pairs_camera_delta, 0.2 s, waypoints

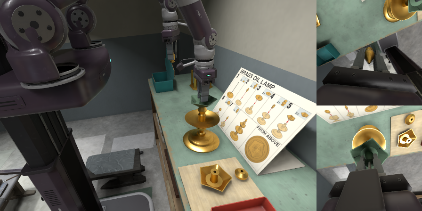R 181 -35 693, 9 87 48, 14 47 -87, 25. L 68 -239 830, 9 87 48, -46 47 -76, 29. Base. Camera 553, -8 -87 -49

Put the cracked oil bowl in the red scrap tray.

R: position x=-2 y=-12 z=-7 rotation rx=+0.0 ry=+0.0 rz=+0.1 grip=-25 | L: position x=+0 y=+0 z=+0 grip=-29 | base forward=+0 left=+0 turn_left=+0.0
